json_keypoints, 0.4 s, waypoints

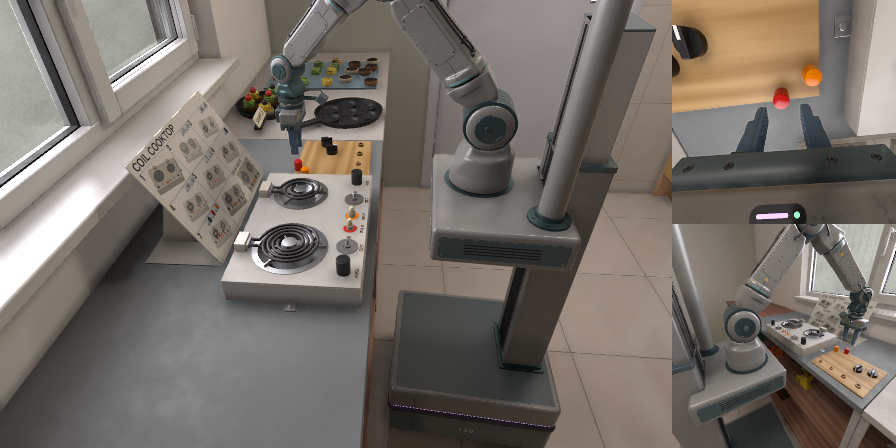R 553 -108 86, 0 0 -100, -3 100 0, 36. Base. Camera 214 990 668, 17 -78 -60, -98 -18 -4
{"arm": {"points": [553.6, -107.8, 205.6, 554.3, -135.8, 85.6, 552.3, -79.5, 85.7]}, "base": [0.0, 0.0, 0.000]}

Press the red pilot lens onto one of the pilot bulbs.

{"arm": {"points": [555.1, -111.5, 193.5, 556.5, -139.5, 73.5, 553.1, -83.2, 73.6]}, "base": [0.0, 0.0, 0.001]}
